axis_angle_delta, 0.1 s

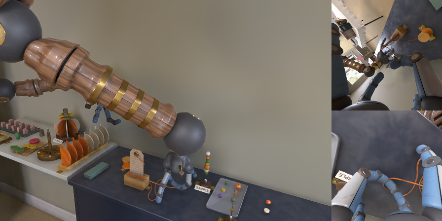R 654 -354 18, -1 0 -100, 18 98 0, 0, tips 0 -8 163, 115 0 177, 0 8 163, -129 0 171. L 652 -51 270, -19 -76 -62, -5 64 -76, 30, tips 0 25 163, 146 0 157, 0 -25 162, -146 0 157. Base. Camera -229 -818 746, 80 49 -35, 53 -85 3

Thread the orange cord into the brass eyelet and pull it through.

right position: 0.1 0.1 -0.2; rotation: -0.15 -0.99 -0.05 0.3; thumb: 0.0 0.6 -0.4; index: 0.0 0.0 0.0; middle: 0.0 -1.0 -0.7; ring: -0.1 0.0 -0.1
left position: 0.0 0.0 0.0; thumb: 0.0 0.0 0.0; middle: 0.0 0.0 0.0; ring: 0.0 0.0 0.0
base: 0.0 0.0 0.0
